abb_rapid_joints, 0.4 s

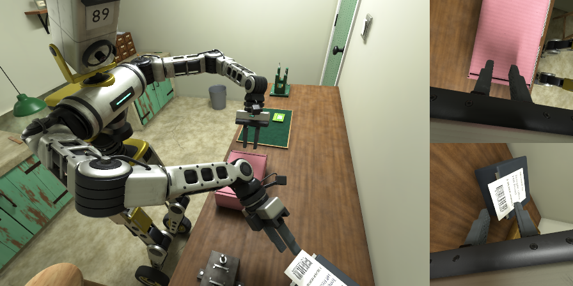R joints 98 27 -121 80 -132 67 15, 645 -245 111, 64 -41 -64, 54 -35 77, 40. L joints 86 37 -88 85 106 -70 -47, 504 86 132, -1 -46 -89, -100 3 0, 26. Torso joints 448. Camera 595 -511 639, -27 73 -63, 96 28 -9
T_ROB_R: MoveAbsJ [97.6,26.7,-121.2,79.7,-132.3,67.1,15.4], vmax, fine, tool0;
T_ROB_R: g_MoveTo 40.3;
T_ROB_L: MoveAbsJ [85.5,36.5,-87.7,85.0,105.9,-69.9,-46.8], vmax, fine, tool0;
T_ROB_L: g_MoveTo 26.0;
Set_torso [447.5];

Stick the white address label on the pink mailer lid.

T_ROB_R: MoveAbsJ [93.4,24.8,-121.4,70.4,-132.7,61.4,12.5], vmax, fine, tool0;
T_ROB_L: MoveAbsJ [85.5,36.6,-87.7,85.1,105.8,-69.8,-46.7], vmax, fine, tool0;
